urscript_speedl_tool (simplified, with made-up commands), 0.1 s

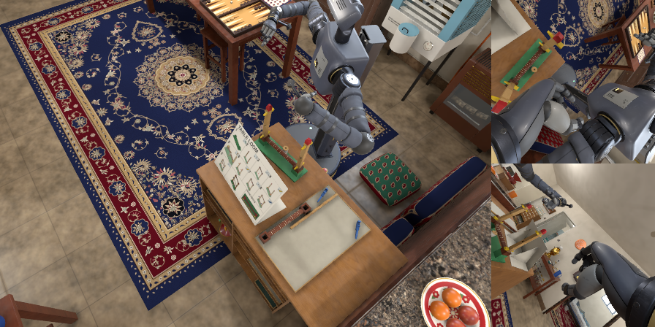R 149 1158 1426, -48 57 -66, 11 -71 -70, 31, tips 15 15 124, 15 78 126, 6 44 75, -10 40 66, -21 39 59. L 334 1058 965, 67 23 71, 49 -85 -19, 24, tips 15 -20 124, 15 -74 125, 7 -43 74, -10 -40 66, -21 -39 59. Base. Camera 1499, 4 87 50, 100 -4 0

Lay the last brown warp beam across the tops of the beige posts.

right: speedl(in_tool([0.000, 0.000, 0.000, 0.00, 0.00, 0.00]), a=5)
right: rq_move(173)
right: set_thumb([0.000, 0.000, 0.000])
right: set_index([0.000, 0.000, 0.000])
right: set_middle([0.000, 0.000, 0.000])
right: set_ring([0.000, 0.000, 0.000])
right: set_little([0.000, 0.000, 0.000])
left: speedl(in_tool([-0.160, 0.122, -0.053, 0.24, -0.05, 0.68]), a=5)
left: rq_move(192)
left: set_thumb([0.000, 0.000, 0.000])
left: set_index([0.000, 0.000, 0.000])
left: set_middle([0.000, 0.000, 0.000])
left: set_ring([0.000, 0.000, 0.000])
left: set_little([0.000, 0.000, 0.000])
set_base([0.000, 0.000, 0.00])
